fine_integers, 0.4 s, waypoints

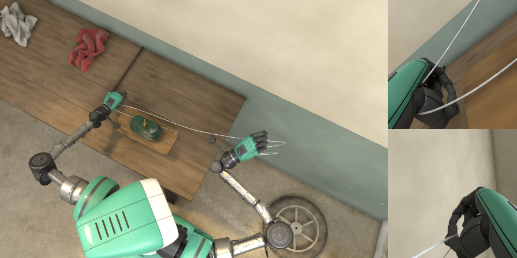R 547 -246 459, 80 -57 -22, 18 -13 98, 0, tips 17 40 106, 19 50 107, 6 45 63, -10 43 56, -22 42 51. L 555 453 39, 51 -2 -86, -86 4 -51, 0, tips 17 -42 107, 20 -51 108, 7 -44 66, -10 -40 59, -22 -40 53. Base. Camera -7 -182 1776, 32 13 -94, 46 -89 3
54680,-24645,45926,16436,8403,6819,0,1743,3990,10617,1944,4991,10728,649,4483,6256,-1002,4314,5583,-2183,4166,5091,55503,45307,3944,-18779,19671,-5365,0,1709,-4238,10710,1953,-5132,10820,657,-4352,6601,-998,-4048,5860,-2152,-4012,5328,0,0,0

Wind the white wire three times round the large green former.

54686,-24643,45929,16435,8409,6819,0,1843,4749,10248,2097,4393,10356,644,4407,6315,-993,4274,5581,-2140,4143,5119,55373,45444,3993,-18763,19701,-5400,0,2008,-5916,9531,2226,-3590,9655,651,-4453,6309,-998,-4148,5660,-2176,-4182,5112,4,3,-2
